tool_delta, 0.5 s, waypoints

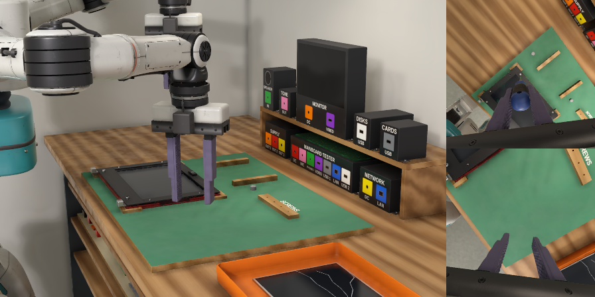R -60 391 1164, 0 100 0, 95 0 -30, 50. L -118 265 1631, 0 100 0, 99 0 -16, 31. Base. Camera 489, 0 25 97, 100 2 0

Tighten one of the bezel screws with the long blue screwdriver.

R500500500 L499499534500500519469 B500500499
